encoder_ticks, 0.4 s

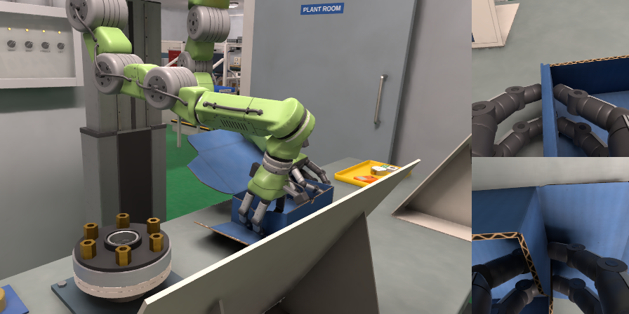R joints -9 25 46 18 135 131 -128, 554 -110 900, -26 0 -97, 0 -100 0, 0, tips 18 -9 144, 18 3 142, -18 6 143, -18 -6 143. L joints -16 -34 56 73 144 51 -85, 582 123 919, 82 4 -58, -4 -99 -12, 6, tips 19 9 144, 18 -13 145, -18 -9 144, -18 13 145. Torso joints 768. Base. Camera 999 -720 1269, -62 74 -27, 76 65 5
1947,2337,2568,2253,3584,3538,587,0,18,-9,144,18,3,142,-18,6,143,-18,-6,143,1866,1663,2685,2879,3690,2634,1084,6,19,9,144,18,-13,145,-18,-9,144,-18,13,145,768,0,0,2048

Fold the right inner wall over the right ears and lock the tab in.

1946,2342,2547,2251,3590,3528,595,0,18,10,134,18,-21,126,-18,-21,126,-18,22,125,1853,1670,2677,2879,3643,2633,1111,1,19,7,143,18,-6,142,-18,-6,143,-18,5,142,768,0,0,2048
